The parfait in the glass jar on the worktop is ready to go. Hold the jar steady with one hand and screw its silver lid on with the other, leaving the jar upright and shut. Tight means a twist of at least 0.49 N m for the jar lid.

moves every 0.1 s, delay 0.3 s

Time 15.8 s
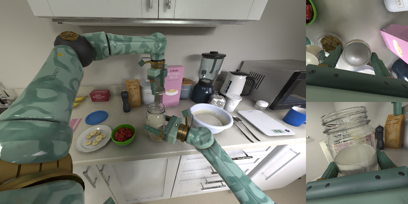C531 R498575337413500549549500587080e573589245 L506556376505599509562490578073e443505333

L489495448505521501500e470501491
L490503449504520501500e474506494
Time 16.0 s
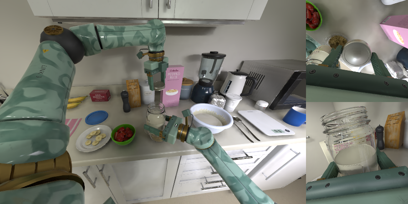C531 R498575337413500549549500587080e573589244 L505547369507599512573487567073e438503331

L491506454504517502500e480506495
L493505463503513502500
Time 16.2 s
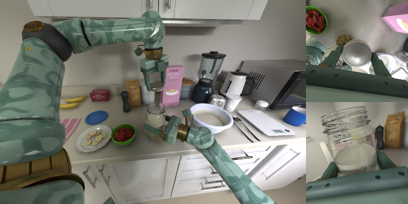C531 R498575337413500549549500587080e573589245 L503545358508598516583484554073e432501328

L496503478501508501500
hold
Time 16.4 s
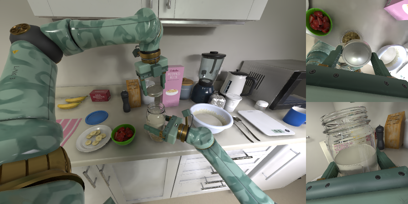C531 R498575337413500549549500587080e574588245 L501546348510598519590483541073e426502326

L500500498
hold
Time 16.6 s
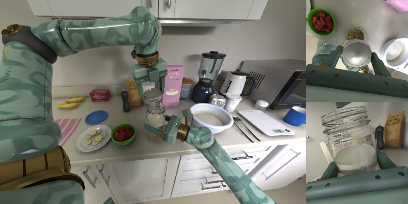C531 R498574337413500549549500587080e574588245 L499546341511597520593483532073e422502325

hold
hold
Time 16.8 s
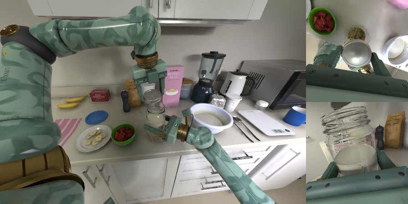C531 R498574337413500549549500587080e574588245 L499547340511597520593483531073e422503325

L500500499
L500500498
hold
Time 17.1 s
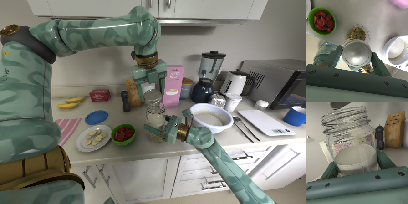C531 R498574337413500549549500587080e574588245 L499547340511598519593483531073e422503325

hold
hold
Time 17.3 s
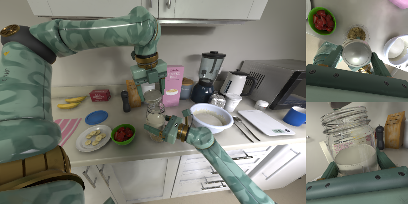C531 R498574337413500549549500587080e574588245 L499547340511598519593483531073e422503325

L504506485
L507512472
L505511479499499501500
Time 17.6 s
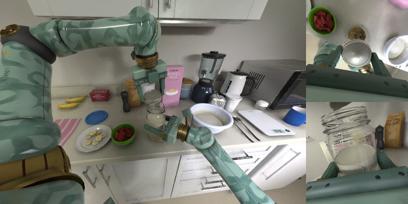C531 R498574337413500549549500587080e574588245 L499547340511598519593483532073e422503325

L503507494499498500500
L502504503499496499500
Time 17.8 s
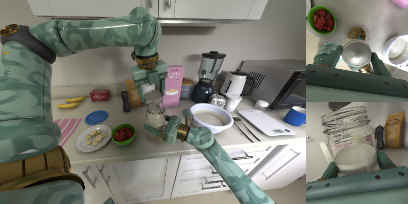C531 R498575337413500549549500587080e574588244 L500548337511598519593483532073e422502325

L502502505499494499500
L503500504499492499500e503501503
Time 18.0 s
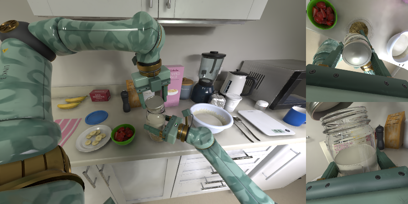C531 R498574337413500549549500587080e573588245 L501551333510598519593484532073e424501325

L503499503498491499500
L501500503496490500500
